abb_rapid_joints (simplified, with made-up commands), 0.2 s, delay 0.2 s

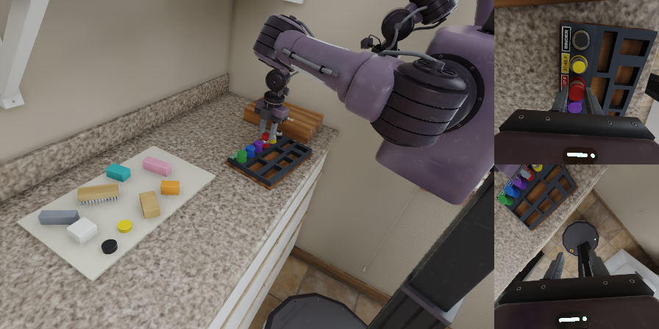R joints 151 31 -110 143 -54 41 -131, 268 -80 291, 0 0 -100, -39 -92 0, 48. L joints 93 -2 -114 61 -70 13 75, 543 -21 72, 0 0 -100, -98 -18 0, 31. Torso joints 867. Base. Camera -37 670 577, 56 -59 -59, -65 -75 13
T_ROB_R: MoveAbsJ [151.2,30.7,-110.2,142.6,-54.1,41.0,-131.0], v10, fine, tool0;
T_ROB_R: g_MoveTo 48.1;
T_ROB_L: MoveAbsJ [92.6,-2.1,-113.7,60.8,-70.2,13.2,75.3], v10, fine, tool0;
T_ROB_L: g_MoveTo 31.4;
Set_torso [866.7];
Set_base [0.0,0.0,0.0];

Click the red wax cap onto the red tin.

T_ROB_L: MoveAbsJ [92.1,-2.2,-113.9,60.4,-69.8,13.0,75.2], v10, fine, tool0;
T_ROB_L: g_MoveTo 0.1;
